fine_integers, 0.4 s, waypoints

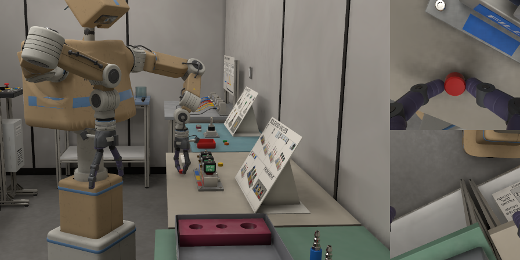R 298 -303 1017, 1 0 -100, 0 100 0, 126, tips 0 -74 146, 0 74 147. L 219 348 872, 0 0 -100, 86 -51 0, 21, tips 0 19 146, 0 -19 146. Base. Camera 1120 -1435 1426, -42 89 -19, 90 43 1
29812,-30301,101720,-15,31355,-36,12610,0,-7441,14611,0,7365,14673,21945,34805,87199,27325,15488,81,2142,0,1929,14579,0,-1872,14606,0,0,0

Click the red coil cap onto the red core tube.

29800,-30292,101737,-4,31423,-30,12610,0,-7436,14613,0,7360,14675,21945,34805,94199,27284,15451,-23,300,0,429,13979,0,328,13706,1,-3,-3
